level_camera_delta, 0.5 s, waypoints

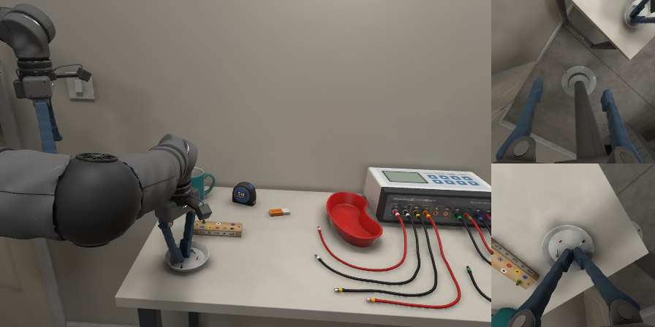R -143 510 647, 0 100 0, -57 0 -82, 4. L -442 272 729, 0 100 0, 43 0 -90, 124. Camera 1347, 1 39 92, 100 -2 0

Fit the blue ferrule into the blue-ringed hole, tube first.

R500493497500512500503 L500500500
